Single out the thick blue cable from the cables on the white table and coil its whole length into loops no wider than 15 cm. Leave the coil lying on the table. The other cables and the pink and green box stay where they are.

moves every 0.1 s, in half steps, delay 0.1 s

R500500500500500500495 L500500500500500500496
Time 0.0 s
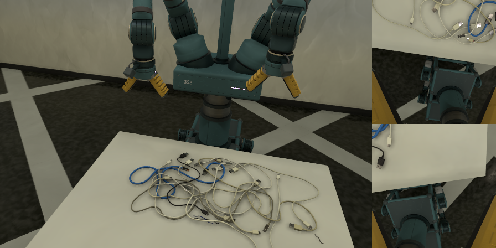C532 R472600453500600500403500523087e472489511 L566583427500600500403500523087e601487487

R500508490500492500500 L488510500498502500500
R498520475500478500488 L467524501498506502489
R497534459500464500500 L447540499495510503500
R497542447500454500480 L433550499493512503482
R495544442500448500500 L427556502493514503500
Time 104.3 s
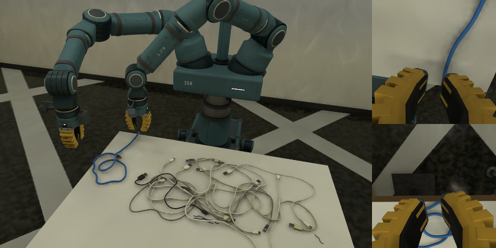C532 R416630426501600500505500600018e423559507 L462638461500600499402500520017e523533479

R495496479500490502500e513504480 L493552507
Re503506492 L495540505500498502483
L497522504
hold
L500502500
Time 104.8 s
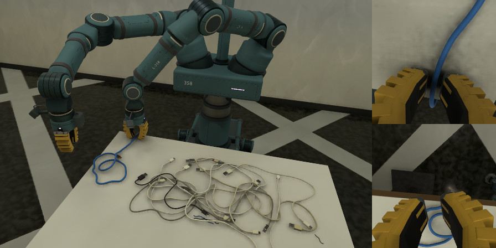C532 R415629421500600500496500600018e425561502 L459650465500600500401499517016e518542479

hold
hold
hold
hold
hold
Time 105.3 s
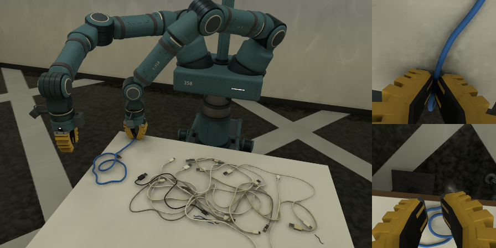C532 R415629421500600500496500600018e425561502 L459650465499600500402499517003e518543479

hold
hold
L513486510500494498500
L525470520500488498500
L532456528498484500500
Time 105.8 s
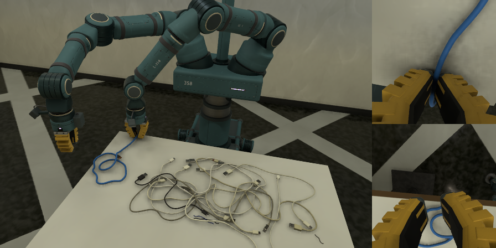C532 R415629421500600500497500600018e425561502 L461648466500600501401500514003e519541480

L534450528500478500500
L531446519500472500500
L527444508500468500500
L526444504500464500500
L524444502500464500500
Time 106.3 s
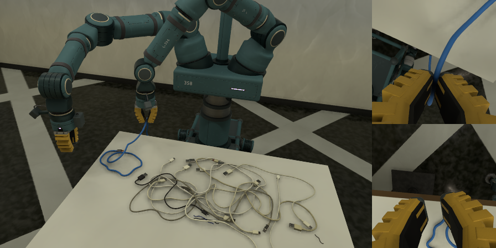C532 R415629421500600500497500600018e425561502 L469634471499600500401499489003e523523485

L523444498500466498500
L521442493502466498500
L521440485502464500500
L516442474500466500500e532466501
L509452459500474498500
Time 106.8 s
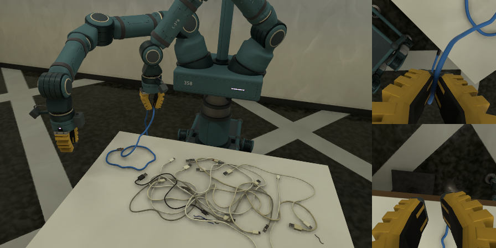C532 R415629421500600500497500600018e425561502 L476616468499600500411499454003e533508489

L501468447500482498500
L495488444
L491498446
L491500456
L493500466
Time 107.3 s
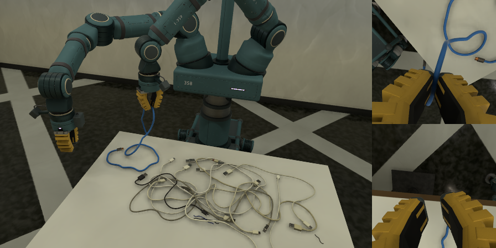C532 R415629421500600500497500600018e425561502 L475612455500600500415500447003e534510484

L497500481
hold
hold
hold
L498500500
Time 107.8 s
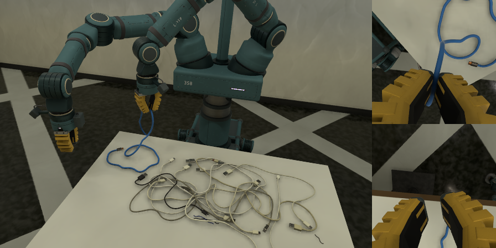C532 R415629421500600500497500600018e425561502 L474612452500600500415500447003e534512482

hold
L500500500
hold
hold
hold
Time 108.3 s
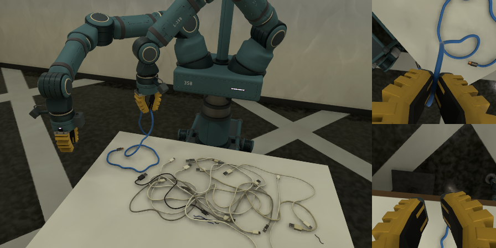C532 R415629421500600500497500600018e425561502 L474612452500600500415500447003e534513482

hold
hold
hold
hold
hold
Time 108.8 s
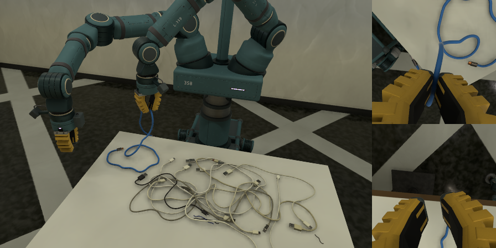C532 R415629421500600500497500600018e425561502 L474612452500600500415500447003e534513482

hold
hold
hold
hold
R503498509499484494500 L498496498505500505500
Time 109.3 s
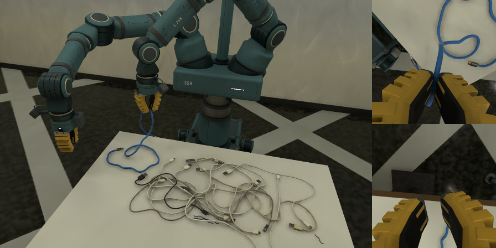C532 R415629421500600500497500600018e425561502 L474612452500600500415500447003e534513482

R507496519498466488503 L496494497511500508500
R509496530499452482500 L497490495515500509500
R513494534500440478504 L495488495516500511500
R512494536498436477500e481516527 L495488491518500513500
R514494537498436477500 L494490489520500511500
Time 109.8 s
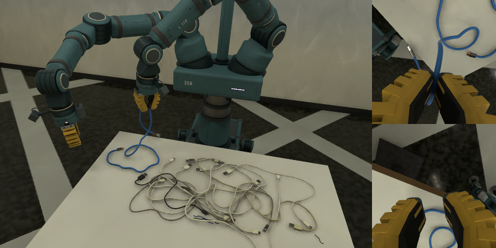C532 R418628427515599502457504590023e422562508 L473610451492599512415500447003e538514477

R514496537498436475500 L490492488516500511500
R514496539498434475500 L490496488515500509500
R514494537498436477500e494514513 L491496490511500506500
R514494537498436475503e496520510 L493496493507500505500
R518496537498438473500e497520506 L495496495
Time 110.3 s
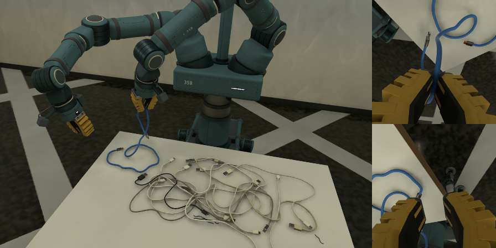C532 R422626438532594513416521550023e419565513 L470608448485596525415500447003e543519470

R524498536495442471505e496516512
R532504538490446464500e493524515
R538506539487450457500e492536523
R542508539487452453500e495546519
R541506537487454455500e498530514 L500500500
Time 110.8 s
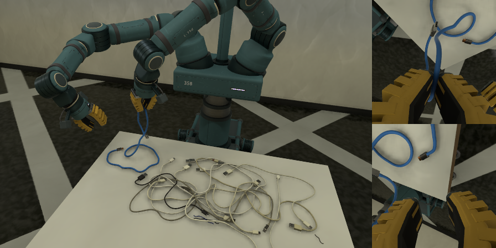C532 R430627448551582527415553500030e417572517 L470608447484595526415500447003e543520469

R537506532488458460500e500508500
R534506530490464464500e500498498
R527504523492472472500e501502496
R517502517493478479500e502500498
R511502510
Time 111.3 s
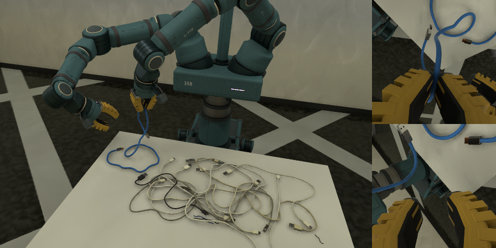C532 R439628456564566539442575468030e417576519 L470608447484595526415500447003e543520469

hold
hold
R500502500500500500500
R500500500
hold
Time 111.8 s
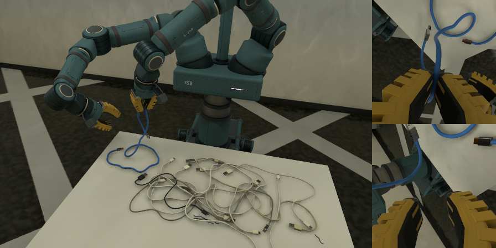C532 R440628457565564540445576466030e417576519 L470608447484595526415500447003e543519469

R500500500
R508504499
R520508501500502500500
R530514501500504500500
R536518502500506500497
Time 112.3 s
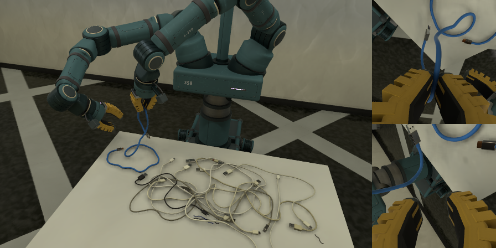C532 R443629457565565540445576466030e417576519 L470608447484595526415500447003e543519469

R540518501500506500500
R540518501500506500496
R540518501500506500500
R540518501500506498497
R540518503500506498500e501520506
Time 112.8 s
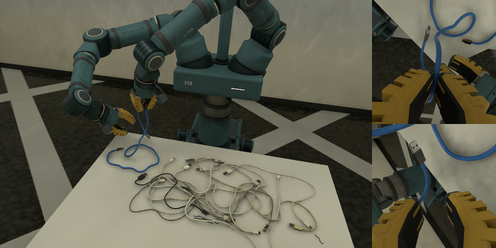C532 R454635457567565536443576470027e417578520 L470608447484595526415500447003e543519469

R542520503500506500497e501522506
R537522506
R533522509500502500500
R529522511
R525522510
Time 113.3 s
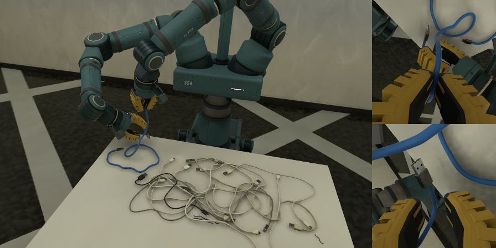C532 R464640459569564534442577472025e417583521 L470608447484595526415500447003e543520469

R519518509
R515514509
R507508505
hold
R500500498500500500475
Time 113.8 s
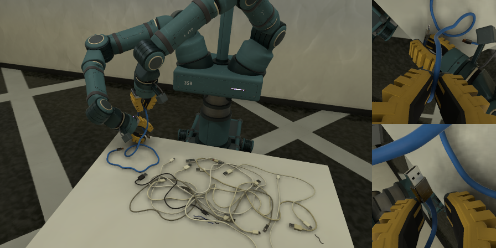C532 R468644461569564534442577472025e417585522 L470608447484595526415500447003e543520469

hold
R500500500
hold
hold
hold
hold
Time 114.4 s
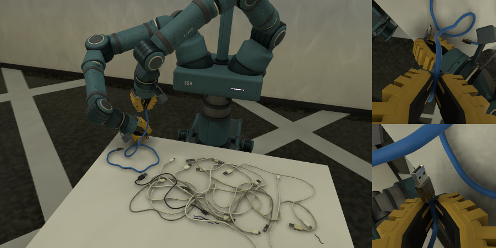C532 R468644460569564534442577472004e417585522 L470608447484595526415500447003e543520469

hold
hold
hold
R499498506497506506500 L512504502496504499500
R500498514496512510500 L524510504490508498500
R499496520496516512500 L531516507484510499500
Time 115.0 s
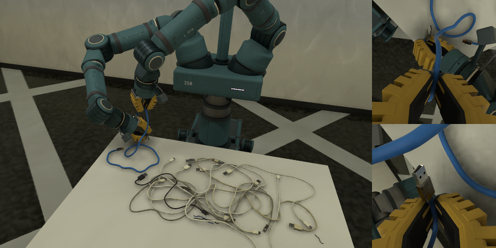C532 R468644461568566532441576472003e417584523 L471608447484596525414499448003e544519469

R496494522495518515500 L535520508482512499500
R494494521493518517500e483476542 L535522508482514499500
R496494522493518517500 L535524510482514501500
R496494524493520515500 L533528511483516503500
R496494526493520515500 L530532513485520506500
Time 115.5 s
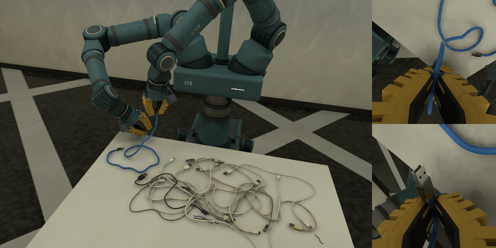C532 R467643466562576518427565480003e412578534 L480614449486598511409492459003e546512472

R496496524493520517500 L528534515487520506500
R496496522495520517500 L528532515487518506500
R497496520496518513500 L524528514487516506500
R497496518496514512500 L518524511489516504500
R498496514496512510500 L515518509491512503500
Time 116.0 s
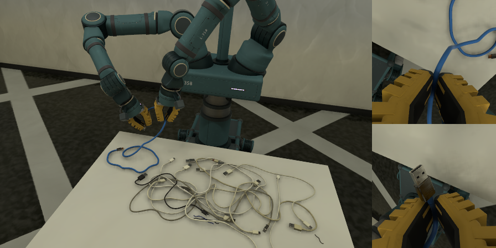C532 R467642473552585503415552491003e410567543 L488622453481598501404482477003e547510474

R498496510497508508500 L513514506493508503500
R499498506499504504500 L508508503
hold
hold
hold
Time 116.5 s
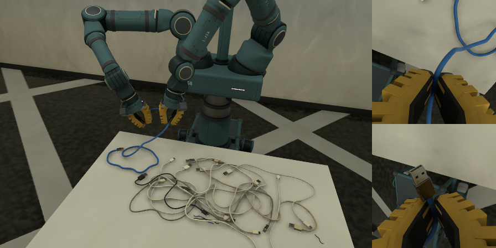C532 R466641475547588498412547496003e409563545 L491626455479598498403479485003e547510475

L502510500498506500500
L505520497498514498500
L509528495496518497500
L511532496496520497500
L509530497496520497500
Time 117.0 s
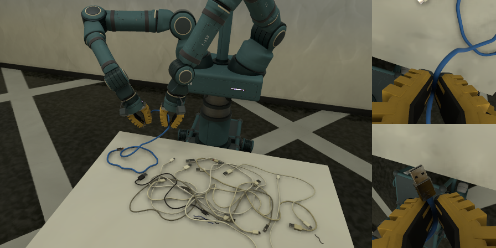C532 R466641475547588498412547496003e409563545 L491629454480598498402480493003e546512473

L507528497496518497500
L507522497498512498500
L507516497498510498519
hold
L500502500
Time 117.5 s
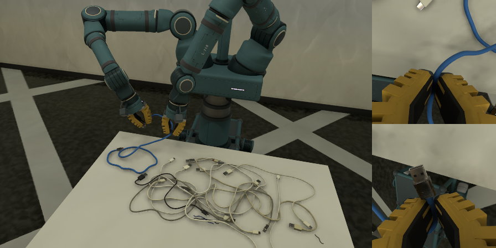C532 R466641475547588498412547496003e409563545 L494636453482598498402483508003e544517470

hold
hold
hold
hold
hold
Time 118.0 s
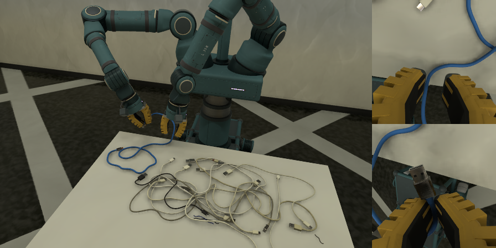C532 R466641475547588498412547496003e409563545 L494636453482598498402483509021e544517470

L500498500500500498500
L496488497501502492500
L491478494501506484500e500498502
L484472489502508478500e491504503
L478474486502510476500
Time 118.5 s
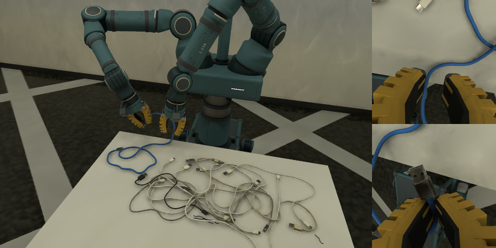C532 R466641475547588498412547496003e409563545 L493634453489599499401489511021e544516471

L466484482500518486500
L459496479501524494500
L454506474500528498500
L448510471500528500500
L448510471500526502500
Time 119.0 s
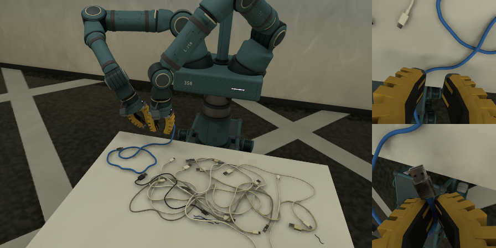C532 R466641475547588498412547496003e409563545 L483631447500600500404500529021e539523469

L452510474500526502500
L459510477500524500500
L463508480500520500500
L468506485500516502500
L480504489498510502500
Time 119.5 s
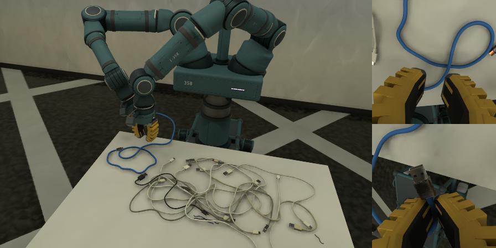C532 R466641475547588498412547496003e409563545 L470633441500600501413500550021e534535467

L491502494498506500500
L496500499500502500500
hold
hold
L496524501500498500500
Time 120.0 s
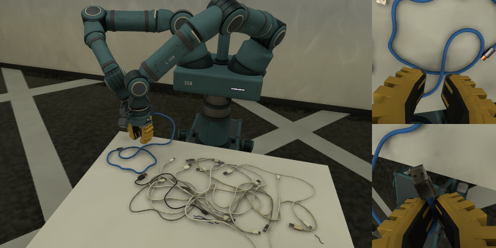C532 R466641475547588498412547496003e409563545 L468634439500600500416500555021e532538467

L491546505500496500497
L489556506500496500500
L489556506500494500500
L491550507
L493538505500496500500
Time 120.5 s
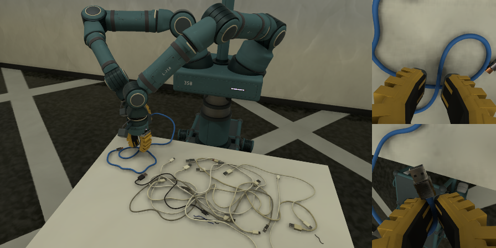C532 R466641475547588498412547496003e409563545 L465646441500600500414500551020e528549468

L496522501
L500512502500500502480
L500510500
L498510502500500500500
hold
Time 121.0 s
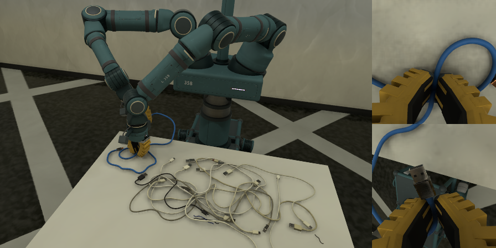C532 R466641475547588498412547496003e409563545 L465650441499600500414499550003e527551468

L500512500
hold
hold
hold
R482498513497502504500e498494524 L500508500
R461492528495506505500e498482546 L500504500
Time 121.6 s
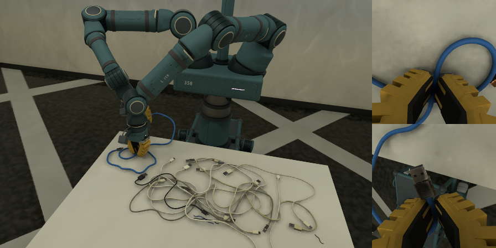C532 R466641475547588498412547496003e409563545 L465650441500600500414500550003e527551468

R445488540495508507500e500470563 L498500500500504500500
R436486544494508509500e503464569 L498498498500508500500
R427488539494508511500e505464566 L497498495500518500500
R422488528494508513500e507468558 L497498493500526500500
R418490519494508513500e508476548 L497500493500530500500
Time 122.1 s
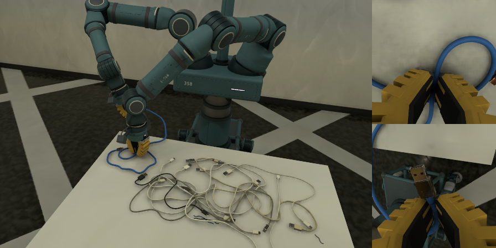C532 R451638485540591491408540500003e410555561 L464650440500600500417500556003e527551468

R418490507492506513500e507482534 L497500493500530500500
R416492494494504513500e504490515 L497500495500530500500
R416494482493500515500e502494502 L497500493500530500500
R422496471495498515500e498504486 L499502496500530500500
R423496463495496515500 L498500498500530500500
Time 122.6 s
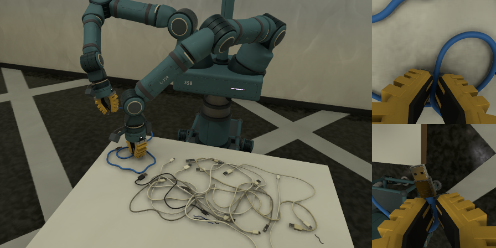C532 R429635486527595483404528502003e411551569 L463650439500600500436500577003e528554466

R431496454496492513500 L500498498500530500500
R438496443496488512500 L502500498500530500500
R442496434496484512500e493526446 L500500498500530500500
R448498433496482512500 L500500500500530500500
R457498430494480509500 L500500500500530500500
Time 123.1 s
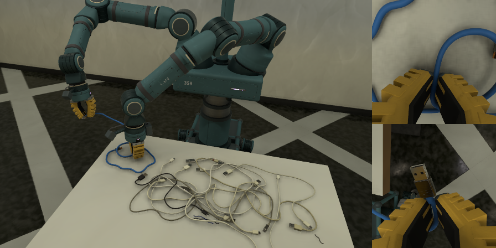C532 R410634472517597481402516491003e409555559 L463650438500600500461500592003e529555465

R464498423495478507500 L500502500500530500500
R473498420495478505500e504534428 L500502500500530500500
R479496418495476505500e508536426 L500500500500530500500
R486496415493476505500 L500500498500530500500
R492496416493474505500 L500500498500530500500
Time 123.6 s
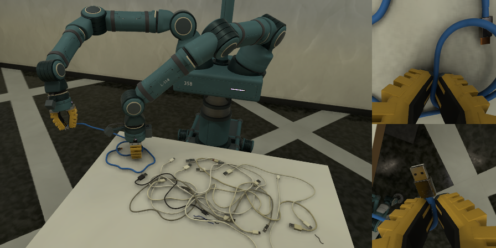C532 R400634451516597481405510470003e410563540 L463650438500600500489500599003e530556464

R503498417491472503500 L500500500500530500500
R511498419491470503500 L500500500500528500500
R514498425491472503500 L502500500500526500500
R515498436491476503500 L502500500500522500500
R512500451494482501500 L500500500500518500500
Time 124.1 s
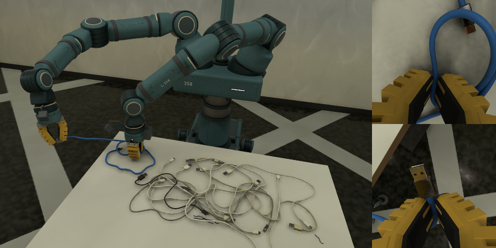C532 R401633427519596478417504444003e418570516 L463650438500600500518500598003e531557463

R510500463496486501500e520520463 L500500500500514500500
R505500481e511510484
R501500494e503504494
R498498500
hold
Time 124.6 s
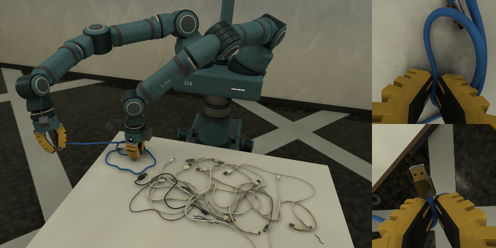C532 R403633421521595477422502437003e421573510 L463650438500600500526500597003e531557463

hold
hold
hold
R498498500
hold
hold
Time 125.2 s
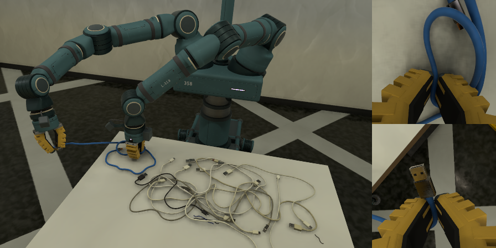C532 R403633421521595477422502437003e421573511 L463650438500600500526500597003e531557463

hold
R500498514500502500500
R499494528502508498500
R497488542503512496500
R498488546503514496500
R500486551505514497500
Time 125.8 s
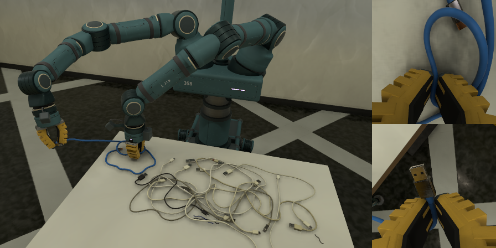C532 R403631426520595477419503441003e417570517 L463650438500600500526500597003e531557463

R500486551505514497500
R500482547503514496500
R503476541503514494500
R507468532503510496500e490478535
R510460524502508498500e493476529 Le505506495
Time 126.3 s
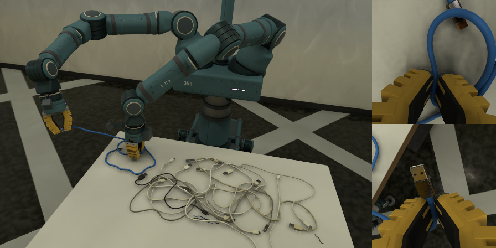C532 R403626439520595477412507454003e412563531 L463650438500600500526500597003e531557463

R511454518502506498500
R514454516503506496500
R512458512500506498500
R508466511500504498500
R507472509502502498500
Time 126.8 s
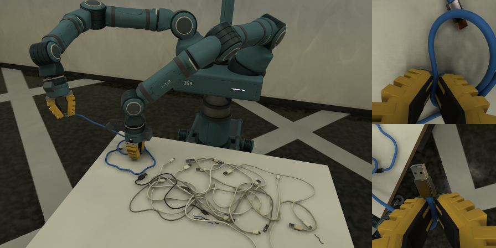C532 R406615444520595477409509460003e411555538 L463650438500600500526500597003e532558462

R507478507502502498500
hold
hold
hold
R500498500
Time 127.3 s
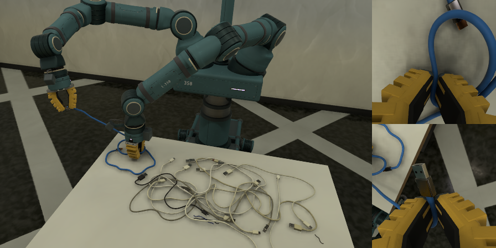C532 R408610446521595477408511461003e411551539 L463650438500600500526500597003e532558462

R500498500
hold
hold
R500500502500502500500 L500498500501500496500
R501498506500504500500 L500494498499500492500
R502496511500504500500 L500490498498502489500
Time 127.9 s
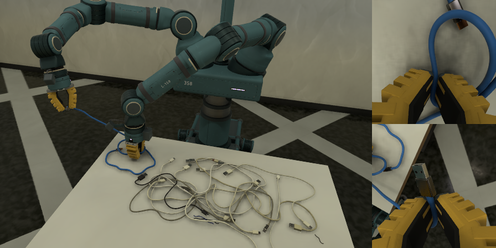C532 R408610446521595477408511462003e411551539 L463649438501600500526500597003e532558463

R502496514500504498500 L500488498496502487500
R502498514502506498500e497502516 L501488496496500487500
R502498512502506498500e498502514 L500488498496500485500
R502498512500506498500 L501488496496500487500
R500498510500504498500 L500488498498500489500
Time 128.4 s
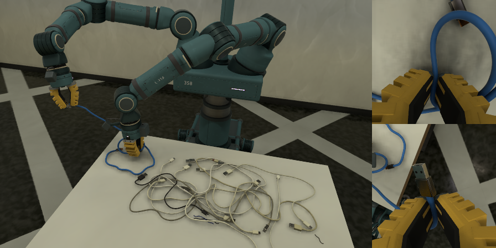C532 R408609449521595477407512466003e411550543 L464646437513599497526500596003e527559466

R501498508 L500490498497500491500
R501498506502502500500 L500496498497500493500
R501498504 L500498498499500496500
R500498502500502500500
R500500500
